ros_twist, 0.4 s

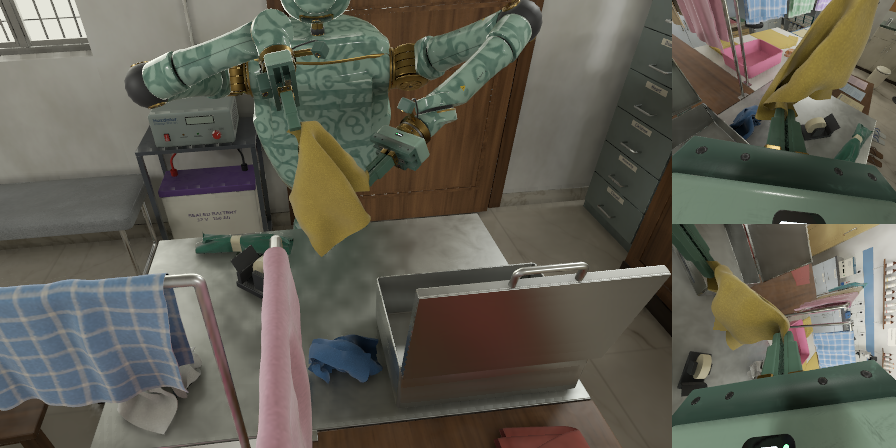R 556 -40 428, 80 21 -56, 57 0 82, 3. L 552 90 309, 57 -72 -41, -80 -60 -7, 2. Base. Camera 1322 26 769, -81 0 -59, 2 100 -3

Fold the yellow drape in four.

right_twist: {linear: {x: 0.000, y: -0.035, z: -0.028}, angular: {x: 0.10, y: 0.01, z: 0.13}}
right_gripper: {position: 0.004}
left_twist: {linear: {x: -0.011, y: 0.035, z: 0.052}, angular: {x: 0.50, y: 0.30, z: -0.14}}
left_gripper: {position: 0.003}
cmd_vel: {linear: {x: 0.000, y: 0.000}, angular: {z: 0.000}}
